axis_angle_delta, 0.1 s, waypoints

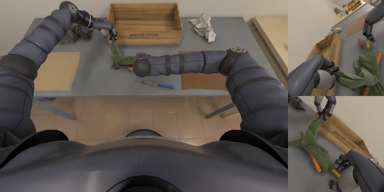R 517 22 82, 18 0 -98, 98 -1 18, 34, tips 15 22 124, 21 71 125, 3 71 125, -12 72 121, -28 74 109. L 670 182 133, 8 -16 -98, -41 89 -18, 0, tips 15 -54 118, 23 -57 125, 4 -48 122, -12 -50 122, -28 -52 110. Base. Head 0 66. Camera 110 0 596, 41 0 -91, 0 -100 0

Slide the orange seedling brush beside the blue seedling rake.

right position: 1.0 1.5 -0.4; rotation: 0.07 0.36 -0.93 7.5; gripper: 3.5; thumb: 0.0 0.0 0.0; index: -0.1 0.0 0.0; middle: 0.0 -0.1 0.0; ring: 0.0 0.0 0.0; little: 0.0 -0.1 0.0
left position: 0.0 0.5 0.0; rotation: -0.34 0.02 -0.94 1.4; thumb: 0.5 -2.2 -1.5; index: -0.3 2.2 -1.1; middle: 0.0 0.2 -0.2; ring: 0.0 0.0 0.0; little: 0.0 0.0 0.0
base: 0.0 0.0 0.0
head: -0.7 -0.3
